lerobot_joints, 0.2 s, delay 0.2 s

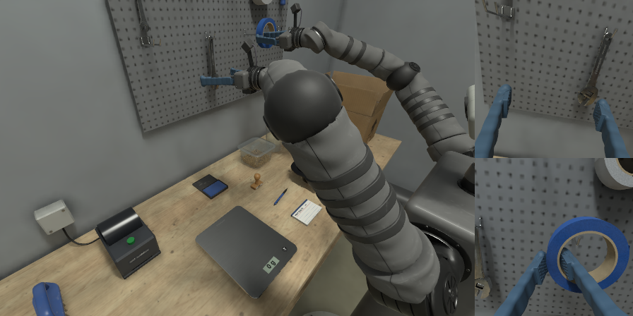R joints 126 25 -98 68 -140 50 -149, 808 -138 1517, 99 12 -5, 13 -96 26, 17. L joints 148 22 -132 97 -144 64 83, 720 147 1421, 98 12 -14, 12 -99 2, 124. Camera 82 599 1612, 64 -53 -56, -64 -77 0
{"right_j1.pos": 125.6, "right_j2.pos": 25.2, "right_j3.pos": -98.4, "right_j4.pos": 68.4, "right_j5.pos": -139.9, "right_j6.pos": 50.5, "right_j7.pos": -149.0, "right_grip.pos": 13, "left_j1.pos": 148.1, "left_j2.pos": 21.5, "left_j3.pos": -131.5, "left_j4.pos": 96.7, "left_j5.pos": -143.9, "left_j6.pos": 64.0, "left_j7.pos": 82.8, "left_grip.pos": 100}

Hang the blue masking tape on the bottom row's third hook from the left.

{"right_j1.pos": 122.6, "right_j2.pos": 20.0, "right_j3.pos": -97.5, "right_j4.pos": 57.3, "right_j5.pos": -135.9, "right_j6.pos": 45.5, "right_j7.pos": -153.4, "right_grip.pos": 0, "left_j1.pos": 148.1, "left_j2.pos": 21.5, "left_j3.pos": -131.5, "left_j4.pos": 96.7, "left_j5.pos": -143.9, "left_j6.pos": 64.0, "left_j7.pos": 82.8, "left_grip.pos": 100}
